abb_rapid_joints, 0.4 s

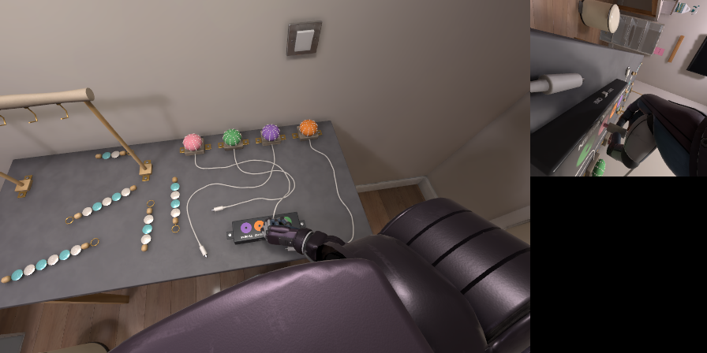R joints -28 37 -30 104 -140 -7 81, 306 -134 855, 89 -10 -45, 9 100 -4, 2, tips 15 27 90, 16 47 91, 5 37 54, -8 36 49, -18 34 44. Torso joints 829. Base. Head -24 62. Camera 108 -28 1532, 44 -19 -88, -40 -91 0
MoveAbsJ [-27.8,37.1,-30.0,103.7,-139.7,-6.6,81.3], vmax, fine, tool0;
g_MoveTo 2.1;
Set_thumb [14.6,27.2,89.7];
Set_index [15.6,46.5,91.2];
Set_middle [5.5,37.3,54.2];
Set_ring [-8.2,35.8,48.7];
Set_little [-18.0,34.4,43.9];
Set_torso [829.2];
Set_base [0.0,0.0,0.0];
Set_head [-23.9,61.6];

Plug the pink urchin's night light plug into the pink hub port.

MoveAbsJ [-26.5,37.7,-31.6,101.8,-139.5,-8.3,81.9], vmax, fine, tool0;
g_MoveTo 0.5;
Set_thumb [17.7,47.8,78.4];
Set_index [19.8,27.7,77.2];
Set_middle [5.5,37.3,53.2];
Set_ring [-8.3,36.0,48.6];
Set_little [-18.0,35.4,42.8];
Set_base [0.0,0.2,0.0];
